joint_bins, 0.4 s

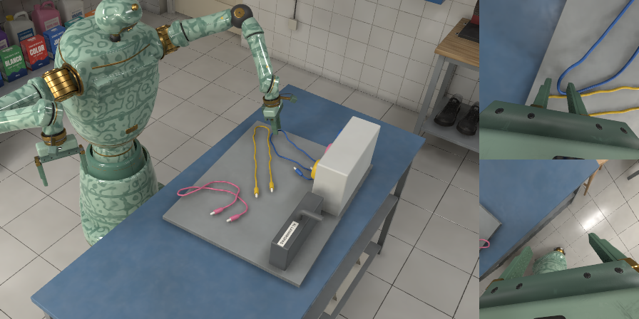R joints 143 89 -107 123 -131 126 -171, 418 -429 987, 19 -6 -98, -33 -94 -1, 110. L joints -42 134 21 94 114 -46 70, 574 414 802, 22 9 -97, 40 -92 0, 31. Torso joints 206. Base. Camera 1545 -928 2057, -49 57 -65, 73 68 4

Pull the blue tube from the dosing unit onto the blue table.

128 128 128 128 128 128 128 255 125 129 128 126 127 130 128 71 128 128 128 128
